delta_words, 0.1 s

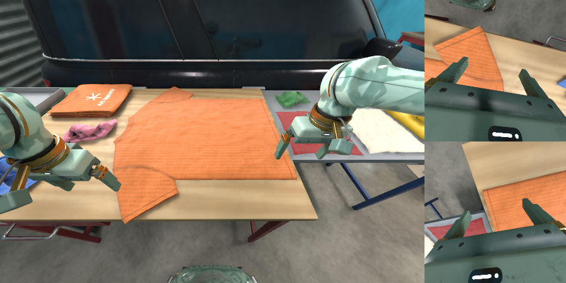R 250 329 240, 0 100 -1, -100 0 0, 110. L -300 337 150, 0 100 0, -100 0 1, 110. Base. Head 0 49. Camera 1250, 0 75 66, 100 0 0

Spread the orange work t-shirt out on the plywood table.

R down 8 near 1 close 17 L right 12 down 7 near 1 close 17 B500500500 E500499
